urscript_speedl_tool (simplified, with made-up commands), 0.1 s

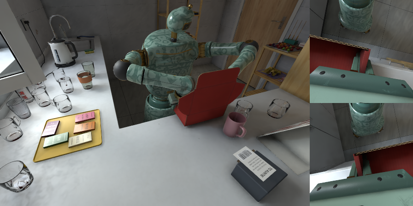R 110 533 651, -13 92 37, 94 0 33, 9. L 333 537 725, -12 93 35, 94 0 34, 9. Base. Camera 1369, 0 61 79, 100 1 0

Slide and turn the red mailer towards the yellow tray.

right: speedl(in_tool([0.000, 0.000, 0.000, 0.00, 0.00, 0.00]), a=5)
right: rq_move(255)
left: speedl(in_tool([0.000, 0.000, 0.000, 0.00, 0.00, 0.00]), a=5)
left: rq_move(255)
set_base([0.000, 0.000, 0.00])
